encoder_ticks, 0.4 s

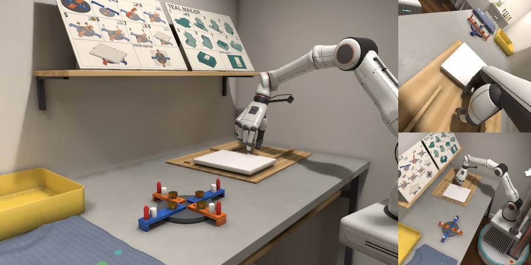R joints 6 35 73 -1 92 -149, 687 14 50, 18 -16 -97, -26 94 -20, 25, tips 21 34 177, 22 99 178, 9 62 106, -14 57 94, -30 56 85. Torso joints 368. Base. Camera -278 972 358, 81 -56 -18, -57 -82 0
2115,2447,2880,2042,3092,349,25,21,34,177,22,99,178,9,62,106,-14,57,94,-30,56,85,368,0,0,2048

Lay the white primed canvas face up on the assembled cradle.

2093,2431,2904,2053,3071,373,25,22,34,177,22,99,178,9,61,106,-14,57,94,-30,56,85,368,0,0,2048
